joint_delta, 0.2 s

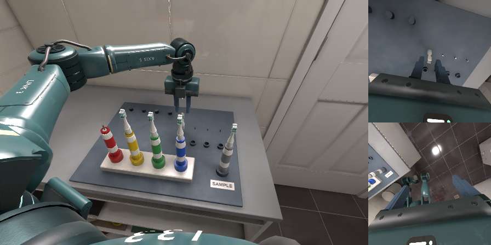R joints -19 137 37 102 -45 89 -145, 395 -271 341, 0 0 -100, 0 -100 0, 110. L joints 90 46 -93 81 -89 87 -125, 536 284 103, 1 0 -100, 34 -94 0, 28. Torso joints 350. Base. Head 29 42. Camera 102 40 485, 65 36 -67, 48 -88 0

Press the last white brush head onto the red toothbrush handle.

L487498497495494487497500 B500500500 E499500
